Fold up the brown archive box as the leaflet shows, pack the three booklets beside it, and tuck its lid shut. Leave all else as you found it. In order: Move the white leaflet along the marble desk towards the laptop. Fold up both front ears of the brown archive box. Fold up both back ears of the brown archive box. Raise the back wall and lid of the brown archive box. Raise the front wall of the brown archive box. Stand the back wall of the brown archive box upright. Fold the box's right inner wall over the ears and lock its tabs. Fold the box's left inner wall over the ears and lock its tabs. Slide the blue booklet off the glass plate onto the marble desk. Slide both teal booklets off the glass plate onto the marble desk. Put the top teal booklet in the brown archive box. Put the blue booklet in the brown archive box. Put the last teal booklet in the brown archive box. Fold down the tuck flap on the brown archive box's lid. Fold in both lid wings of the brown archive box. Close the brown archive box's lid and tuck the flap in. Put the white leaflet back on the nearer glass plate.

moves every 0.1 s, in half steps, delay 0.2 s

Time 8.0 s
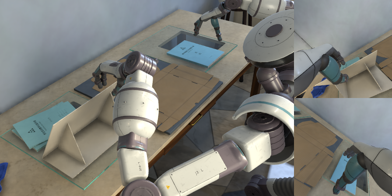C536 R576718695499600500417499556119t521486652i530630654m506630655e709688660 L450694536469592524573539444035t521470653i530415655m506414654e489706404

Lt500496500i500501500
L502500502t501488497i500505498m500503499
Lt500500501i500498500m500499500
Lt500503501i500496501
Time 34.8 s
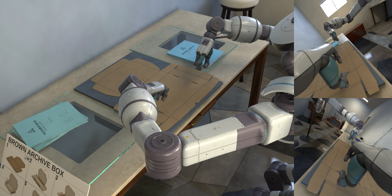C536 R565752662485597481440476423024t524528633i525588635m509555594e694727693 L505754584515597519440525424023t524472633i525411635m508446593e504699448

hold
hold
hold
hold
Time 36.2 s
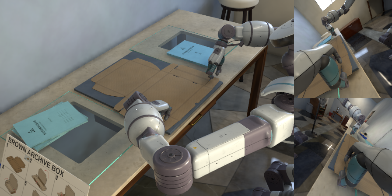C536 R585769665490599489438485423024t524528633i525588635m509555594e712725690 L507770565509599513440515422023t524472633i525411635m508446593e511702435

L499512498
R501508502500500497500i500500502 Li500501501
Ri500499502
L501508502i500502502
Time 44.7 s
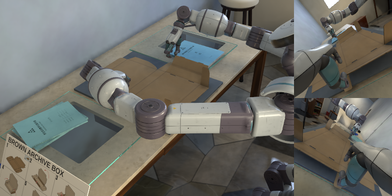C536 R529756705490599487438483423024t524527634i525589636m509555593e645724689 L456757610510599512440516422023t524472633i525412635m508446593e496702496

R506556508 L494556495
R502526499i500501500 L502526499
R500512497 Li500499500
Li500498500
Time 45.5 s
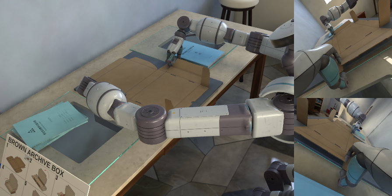C536 R531774711491599489437485423023t524528633i525587635m509555593e645730688 L451774606508599511440513421022t524472633i525412634m508446593e496709498

R486480511i500502500 L483478514
R482496516i499500500 L474496518500502500500
R484518512i500499500 L481520515i500501500
R489528506 L493530511
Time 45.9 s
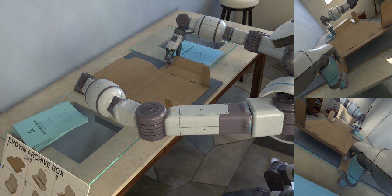C536 R529770713491599488438485423025t525527633i525590635m509555593e640728687 L447771609508599511439514422023t524472633i525411635m508446593e496709504

R496518498 L500518503e501502504
hold
hold
Ri500500501
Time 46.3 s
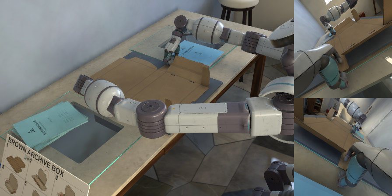C536 R528774713491599489437485423024t525527633i525589635m509555593e639729686 L447774610508599511439514422023t524472633i525412635m508446593e497710506

Rt499500501 Li500499500
R495502496 L504502505
R491502492 L509502511i499499501
R491502489 L508500514i499499501
R493500491t500501500 L506500511
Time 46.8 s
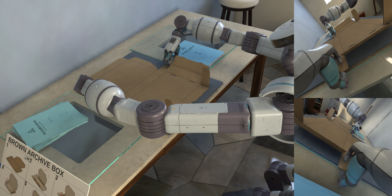C536 R527773713491599489437485423024t524527634i525588635m509555593e638729686 L447774611508599511439514422023t524472633i525412635m508446593e497710506

R495494494 L505492506
R496482495502500499500e505486504 L504482505
R495468494503500498500 L505468506497500502500
R494454492506500495500 L507456509494500505500t499499499
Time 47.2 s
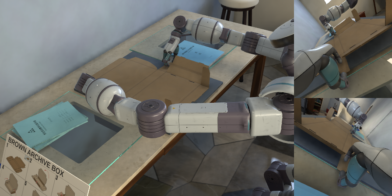C536 R526772712492599489437486423024t524527634i525588636m509555593e638728686 L448773612508599511439513422024t525473634i525411636m508446593e497709506

R488444484506500495500t500502499 L514442517494500505500e499458506
R479434473506500495500 L521434527494500505500t499498499e500452510
R469430461505500496500 L532432538495500504500e501458514
R459434448t500503499 L541436549e502466522
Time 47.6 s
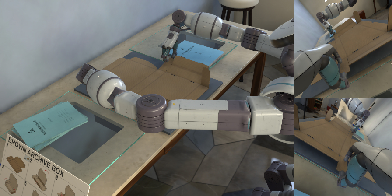C536 R524760709495600494437492423025t524527634i525588636m509555593e637722687 L450761615504600506438508422025t524473634i525411636m508446593e496701507

R449446438497500502500t500503499 L549446563503500498500e504476522
R444462432494500505500 L555462571506500495500e504488528
R443490430491500507500 L554490572508500491500t501498500e506508528
R444516435489500509500t501501500 L550518568510500490500e505522529
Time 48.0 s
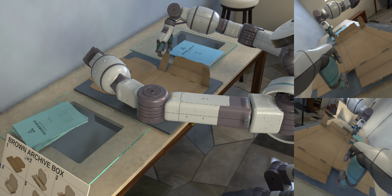C536 R514748697494600493437491423023t524529632i525589636m509555593e631717685 L460748627505600507439509422023t523472633i525411636m508446593e497695512

R451540440491500507500 L545542561509500493500t501499500e506532524
R457552448494500505500 L542552554506500495500e507534522
R467556457494500505500t500499500 L535558541506500495500e506538518
R475558468493500508500 L525558532509500495500t500501500e504542512
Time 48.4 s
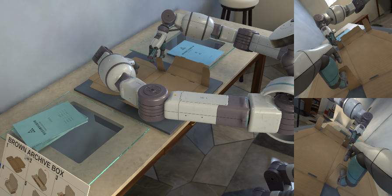C536 R503755683490599487437483424022t525529632i525589636m509555593e625723681 L471756641510599512439516422022t524471633i525411636m508446593e498701519

R483558478492500509500t500499501 L514560522511500494500e505548504
R488554484489500509500t500499501 L509554515511500491500t500501501e505546504
R492538493492500506500 L506538508508500494500t500501501
R500516500495500504500t500499501 L501514502505500496500t500501501
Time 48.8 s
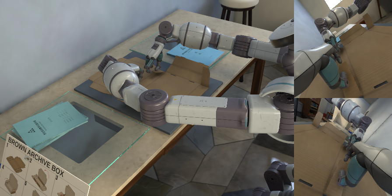C536 R498767678484597481439475425022t524529633i525589636m509555593e624732678 L475768647515597519440524424022t524471633i525411636m508446593e499710521

R508470507502500499500 L495472491498500501500t500501501
R515436519508500494500t499498501 L485436481492500506500
R525414532512500493500t500499500e509440521 L475414468490500510500e492436483
R538420542511500491500e516442523 L471418456491500507500e494438479
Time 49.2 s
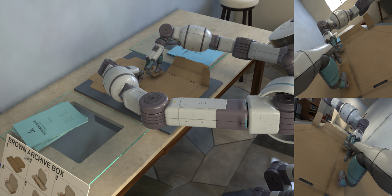C536 R499763680485597481438476425024t524528634i525589636m509555593e624730679 L473763645514597518440523423023t524472634i525411636m508446593e499708520

R545432554e523454523 L459432444494500505500e492456471
R545446561 L455444439e493470462
R521446557502500499500 L485446445497500500500e494470449
R492446542 L528446458496500501500e495464441
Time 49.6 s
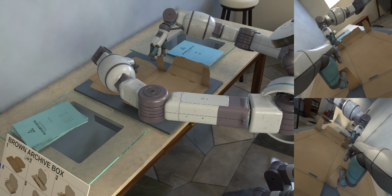C536 R509747691488598486438482424024t524527634i525589636m509555593e629720684 L465748634510599514439517422024t524472634i525411636m508446593e497698513

R456482519498500501500 L571470468494500505500
R436522502492500506500 L597502475492500506500
R454544483489500509500 L604534477492500503500e498494438
R488540474489500509500 L597550478492500503500e499498447
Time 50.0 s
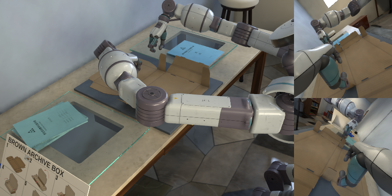C536 R502743696486598484438479424024t524527634i525589636m509555593e618714679 L478741626506599510439512422024t524472634i525411636m508446593e496692499

R508522481 L594560475494500502500e500506457
R507504492 L590568473497502502500e501512462
L581574470497502502500
L573576473496500501500
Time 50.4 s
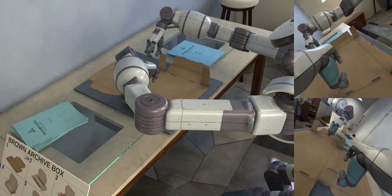C536 R501748693483596479439473426024t524527634i525589636m509555593e620719679 L499754620503600505439506421024t524472634i525411636m508446593e496692489

L556572481496500501500
R500502500498500501500 L541562488e499516493
L526556495e500514503
L512550499
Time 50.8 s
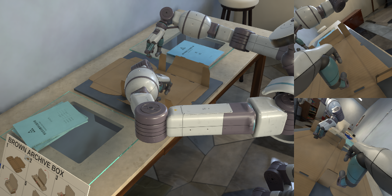C536 R500748692482596479439472426024t524527634i525589636m509555593e620720679 L512769615501600503438503421024t524472634i525411636m508446593e496697485

L503532500
R498502501
Li500501501
hold
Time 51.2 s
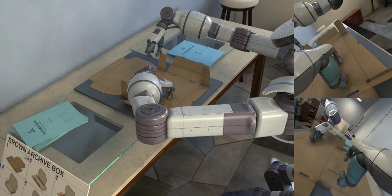C536 R501748692482596479439472426024t524527634i525589636m509555593e620720679 L513773615501600503439503421023t524472632i525411635m508446593e496698486

hold
R498502501
R505500496
R514498489
R522494483
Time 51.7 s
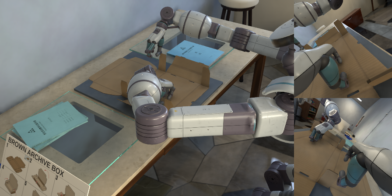C536 R501748692482596478439472426024t524527634i525589636m509555593e621720679 L513773615502600503439503421023t524472632i525411634m508446593e496698486

R527492479 Lt500500502
R532492475t501501500
R536496472 Li500501502
R540504467e557522521
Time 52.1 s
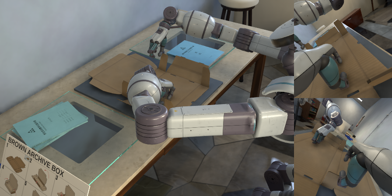C536 R506746688482596479439473425024t522527634i525589636m509555593e629723683 L513773615502600503439503421023t524472633i525411635m508446593e496698486

R541512465496500501500t504500500e562524521
R541522468494502502500
R536530472492502503500t505500500 Lt500500502
R529536475t504499500
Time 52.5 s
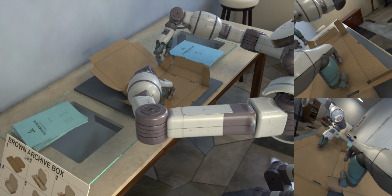C536 R515745680482596479440472425023t522528633i525589636m509555593e641727687 L513773615502600503439503421023t524473633i525412635m508446593e496699486

R524542479492500503500t503499500
R519544482491500505500t501498501
R516544485491500505500
R509532485492500503500t499498501
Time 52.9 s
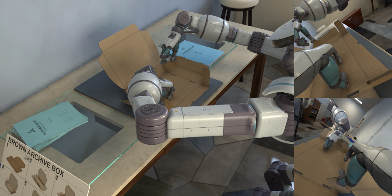C536 R521748675480595477440470426022t527529632i525589636m509555593e648732688 L513773615501600503439503421023t524473633i525412635m508446593e496699486

R498520484492500503500t498498501
R494520482 Lt500499502
R499530486500500500500t498499501
R504536492505500496500e507500502 L499500496500500497500i500499501
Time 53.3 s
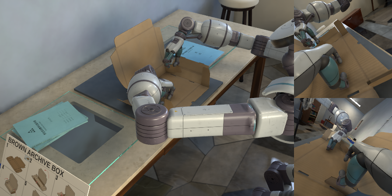C536 R523753671478594474440466428024t526528633i525589636m509555593e653737688 L513773615501600503439503421023t524473633i525412635m508446593e496699486

R504538495508500494500t499499501 L500458490505500496500
R500534497508500494500 L497420480507500499500e505468461
R500534500t499498501 L497406464504498505500t500500499i500500499e508450451
R498538501t499498501 L499418450500494513500e511446443
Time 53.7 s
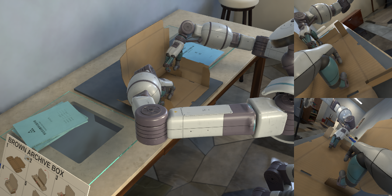C536 R525759669482596479439472426023t525529633i525589636m509555593e654736688 L513767614503600505439506421023t524472635i525411636m508446593e496695481

R497542502 L497434434494492525500e516444429
R497544502 L494440424492490532500t500501499e522440424
Rt500496502 L496446420489490534500e525444428
L496446420489490534500e527452434
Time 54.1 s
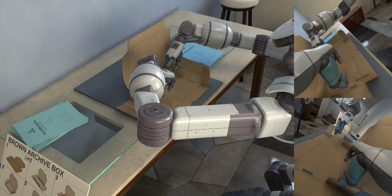C536 R525759669483597482438476425021t524530632i525589636m509555593e654736688 L513750601488599504442496418023t524472634i525411635m508446593e500683466

Rt501495503 L496450420489490534500e528460435
Rt501494503 L502458418491490530500
L515472418492492522500e527500434
Rt501493503 L529488417493496513500e526524432
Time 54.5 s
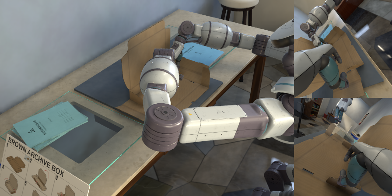C536 R525760669484597483438477425021t523530632i525589636m509555593e654735688 L512737582463593496452477415023t524472633i525411635m508446593e506675450

L541502415495498506500
L536508436
Rt501493503 L516506472
hold
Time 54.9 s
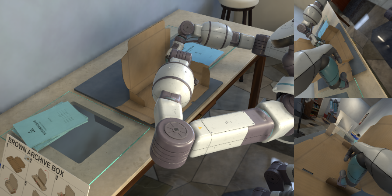C536 R525760668484597483438477425022t524529633i525589636m509555593e653735688 L519734563454589493457471414023t524473633i525411635m508446593e513681435

hold
R496542505t502493502
hold
L496504505
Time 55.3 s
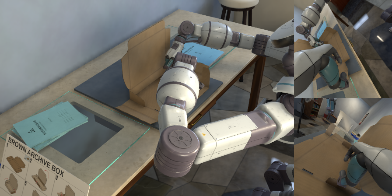C536 R525760668484597484438477425022t524529633i525589636m509555593e653735688 L520734561455589492457471415023t524473633i525411635m508446593e513681434

Rt502493503 L495506509
hold
Rt502493503
hold
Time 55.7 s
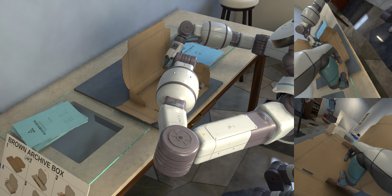C536 R525760668484597484438477425023t524528633i525589636m509555593e653735688 L520735561455589492457470415023t524473633i525411635m508446593e512681435

hold
Lt505497501i500496502m500500501
Lt532481503i499475508m499500518
Rt501492503 Lt555458494i502441503m497464555
Lt556436477i505431491m497399552
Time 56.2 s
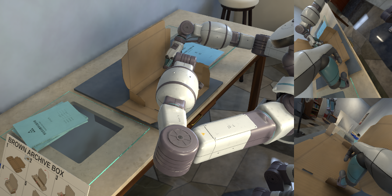C536 R525760668484597484438477425023t524528633i525589636m509555593e653735688 L520735561455589492457470415022t533468636i524404639m508447598e512681435

Lt528427461i512441477m499375516
Rt502492502 Lt496438462i511470481m501407482
Lt483462475i508486488
Rt502493501 Lt492485487i503499499m500491492
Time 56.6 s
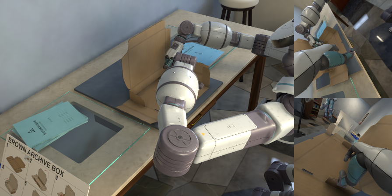C536 R525759668484597484438477425023t524528633i525589636m509555593e653735688 L520735561455589492457470415041t588389602i534328624m506326640e512681435

Rt501493501 Lt495497499i499520513m500510506
Lt503503503i497551518m500539516
Rt501494501 Lt502506507i497561508m500562509
Rt501494501 Lt505507506i498549495m501559497
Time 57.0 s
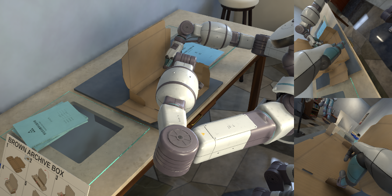C536 R525760668484597484438477425024t524527632i525589636m509555593e653735688 L520735561455589492457470415013t577374592i535348636m506333642e512681435

Rt501493502 Lt505506504i499525493m500535492
Rt501492502 Li499510496
Li500504498m500506497
Rt501492502
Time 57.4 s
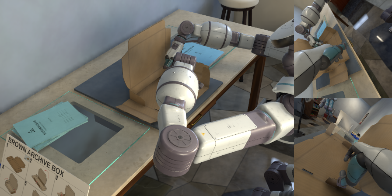C536 R525760668484597484438477425024t524527631i525589636m509555593e653735688 L520735561455589492457470415000t582382598i533397631m507391640e512681435

Rt501492501
Rt501491501
Rt502491501 L496522505
Rt503492500 L496554505
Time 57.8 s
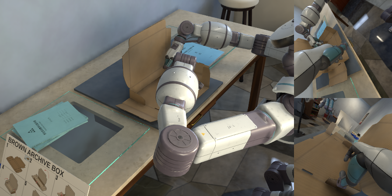C536 R525760668484597484438478425026t523525631i525589636m509555593e653735688 L520735561455589492457470415000t583382598i533399630m507395638e512681435

Rt502492501 L491566507
L484554515
Rt503493501 L478530520e494498515
Rt504494501 L474508525
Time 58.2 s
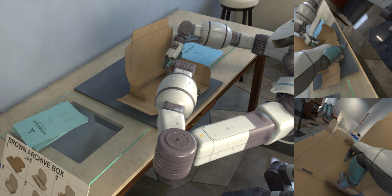C536 R525760668484597484438478425029t523522632i525589636m509555593e653735688 L519746562455589491457470415000t584382598i533399630m507395638e511685436

L471494528
L468490527
Rt505497500 L465492530
Rt505498500 L460496534
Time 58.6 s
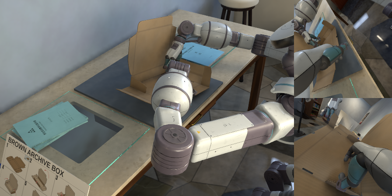C536 R525760669485598484438478425034t524517633i525589636m509555593e653735689 L513745567455589492457470415000t584382598i533399630m507395637e510683440

L457502536
L456506534
R498538497486500505500 L454512536e488494530
Rt504499500 L457518539m498497500e487490535
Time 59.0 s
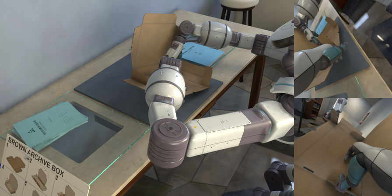C536 R525760669485598484438478424036t526516633i525589636m509555593e653735689 L505744573455589492457470415000t584382598i533401630m508397637e507683445

R496536501 L456524542
L456532544i500496501m498495500
Rt500503501 L459534545
Rt497509501 L469526542m500500501
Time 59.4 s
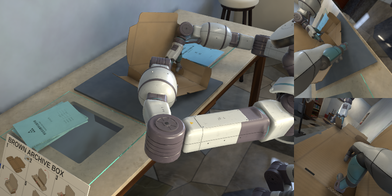C536 R525765668485597481439476425036t529515633i525589636m509555593e653737688 L496749580456589492456471415000t584382598i533400630m506395637e504683452

Rt497510500 L481520535i500501500m500501500
Rt496509499 L491518530
L489518529e492500529
L481518525e494500525
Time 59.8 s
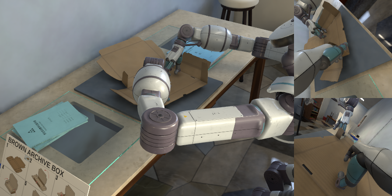C536 R525764669483596479439473426027t526525634i525589636m509555593e654738687 L491754588455589491457470415000t584382598i533400630m506394637e501684461

L475518520e494502522
Rt500501500 L474518518
L474514518
L477514516
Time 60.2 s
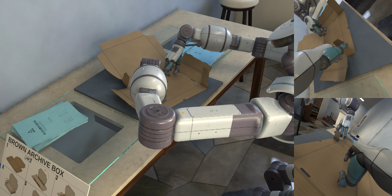C536 R524765669483596479439472426024t524527633i525589636m509555593e654738687 L486758593455589491457470415000t584383598i533400630m506395637e500684466

L481514512
L489516506
L496518501
L499518498
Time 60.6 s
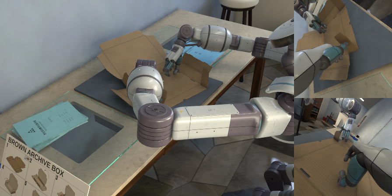C536 R524765669483596479439472426023t524528633i525589636m509555593e654738687 L482761596455589491457470415000t584383598i533400630m506395637e499686469

L500514500
hold
hold
Lt499499500
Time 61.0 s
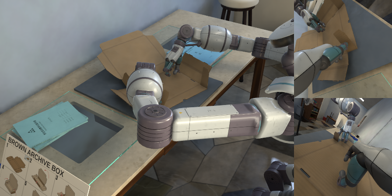C536 R524765669483596479439472426023t524528633i525589636m509555593e654738687 L482763596455589491457470415000t584383598i533400630m506395637e499687469

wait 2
L502500499
L502498496
L502498496t500501500
hold
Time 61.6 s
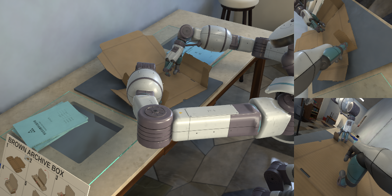C536 R524765669483596479439472426023t524528633i525589636m509555593e654739687 L482763596455589491457470415000t583382598i533400630m506395637e499687469

hold
L500500500t501500500
hold
R495504496505508496500
R481510492513522487500
